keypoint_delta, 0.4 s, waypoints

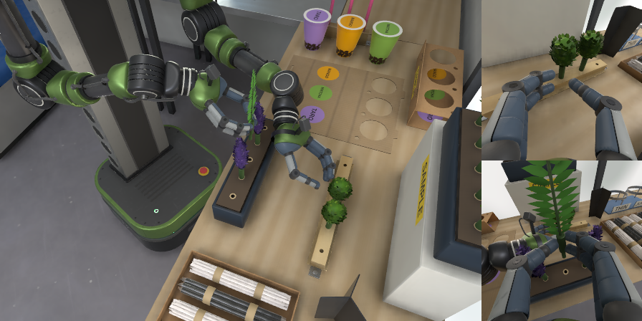R 2 556 514, 76 36 -54, -58 0 -82, 7, tips 0 -13 145, 12 11 147, -12 12 146. L 167 674 450, 55 36 -75, -80 0 -59, 21, tips 0 19 145, 12 -18 147, -12 -18 146. Base. Camera 1524, -2 80 60, 100 3 0

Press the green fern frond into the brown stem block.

R499569504495500491502500502t500512495i500489496m500490496 L516520478505495501497495496t500500500i500500500m500500500 B500500500
